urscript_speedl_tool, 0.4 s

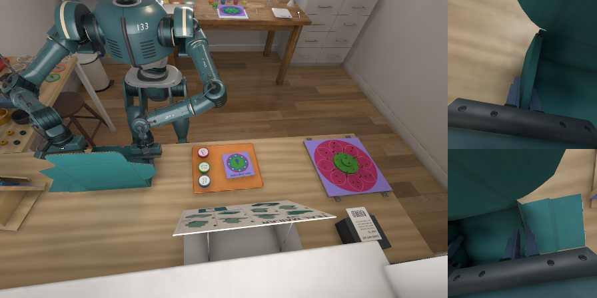R -495 675 395, 10 97 -22, -99 8 -12, 10. L -265 754 426, 5 89 -46, -99 -1 -12, 10. Base. Camera 774, 5 80 59, 100 -6 0

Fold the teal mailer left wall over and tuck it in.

speedl(in_tool([0.000, 0.000, 0.000, 0.00, 0.00, 0.00]), a=5) # right
rq_move(231) # right
speedl(in_tool([-0.002, -0.003, -0.001, 0.00, 0.00, 0.00]), a=5) # left
rq_move(236) # left
set_base([0.000, 0.000, 0.000])
